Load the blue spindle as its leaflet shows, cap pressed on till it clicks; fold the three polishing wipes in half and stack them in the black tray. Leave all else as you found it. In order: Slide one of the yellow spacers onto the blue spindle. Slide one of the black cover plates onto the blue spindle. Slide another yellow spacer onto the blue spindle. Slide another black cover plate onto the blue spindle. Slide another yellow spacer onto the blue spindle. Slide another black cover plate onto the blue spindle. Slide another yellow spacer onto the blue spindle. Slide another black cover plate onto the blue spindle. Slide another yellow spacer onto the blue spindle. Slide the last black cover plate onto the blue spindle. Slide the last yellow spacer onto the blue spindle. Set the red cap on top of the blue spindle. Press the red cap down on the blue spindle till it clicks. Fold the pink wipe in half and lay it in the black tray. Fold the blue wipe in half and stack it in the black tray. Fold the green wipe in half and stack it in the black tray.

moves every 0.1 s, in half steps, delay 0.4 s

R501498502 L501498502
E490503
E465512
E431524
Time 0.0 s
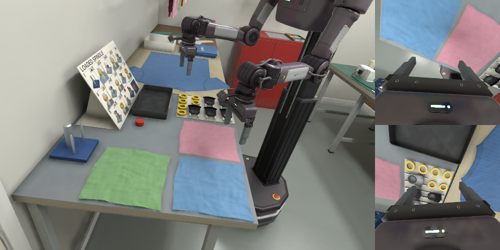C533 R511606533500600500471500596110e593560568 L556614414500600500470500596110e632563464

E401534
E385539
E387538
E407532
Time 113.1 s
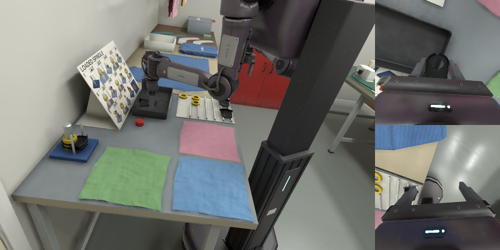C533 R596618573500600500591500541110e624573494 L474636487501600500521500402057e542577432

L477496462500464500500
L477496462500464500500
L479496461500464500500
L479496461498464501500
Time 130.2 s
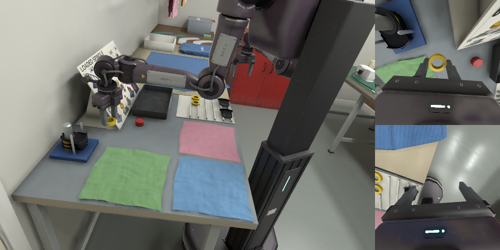C533 R596618573500600500591500541110e624573494 L439629433500600500540500592044e531577431

L432476470498478501500
L439482487500480500500
L452486495500486500500
L466488497500490503500
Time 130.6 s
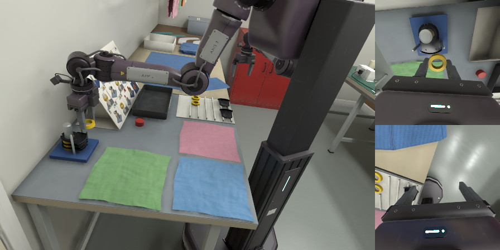C533 R596618573500600500591500541110e624573494 L424623418500600500520500598044e515573428

L484492499
L499496498
hold
hold
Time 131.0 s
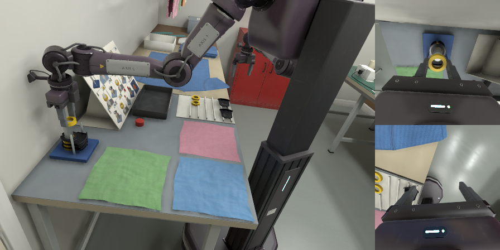C533 R596618573500600500591500541110e624573495 L411620415501600500507500600044e501566427

hold
hold
L503498500
L504498502
L506498501
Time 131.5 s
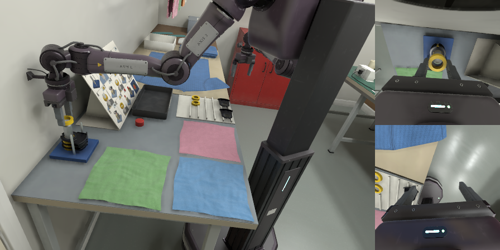C533 R596618573500600500591500541110e624573494 L410620415500600500506500600044e499565427

hold
hold
hold
L502506499
L503514500
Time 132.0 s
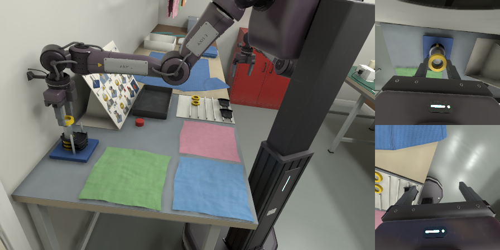C533 R596618573500600500591500541110e624573495 L410620415500600500506500600044e499566427

L503518500
L503520500e489492508
L502522499e489492508
L503524500
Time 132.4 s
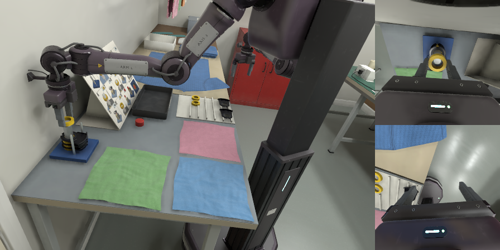C533 R596618573500600500591500541110e624573495 L410621415500600500506500600044e499565427

L504532499
L504538499
L502536499
L503528500
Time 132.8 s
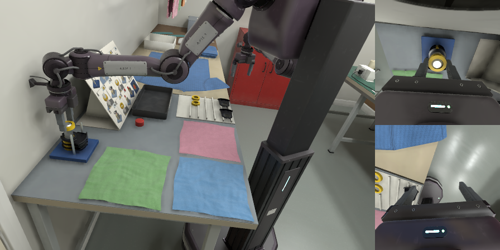C533 R596618573500600500591500541110e624573495 L410626416500600500506500600044e498565429

L504514499
hold
hold
L503498500500500500514
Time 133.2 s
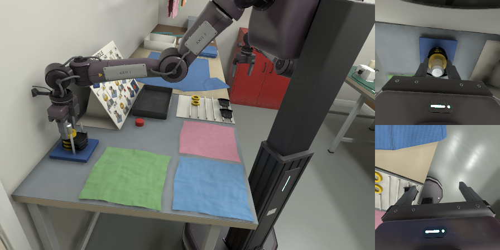C533 R596618573500600500591500541110e624573495 L410635416500600500506500600044e497564430

hold
hold
hold
hold
hold
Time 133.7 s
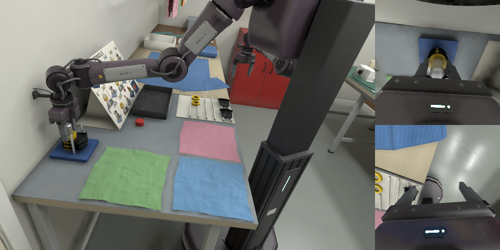C533 R596618573500600500591500541110e624573495 L410636415500600500505500600044e497564430

hold
hold
L502496496
hold
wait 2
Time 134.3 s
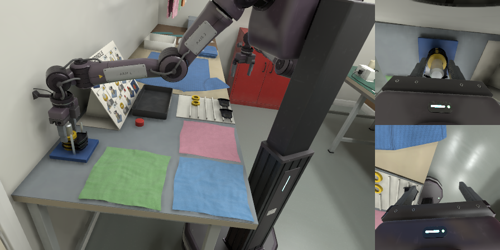C533 R596618573500600500591500541110e624573495 L410636416500600500506500600058e497564430

L504482499
L504464499
L504448499
L512440499500502500500
L541458502500516500500
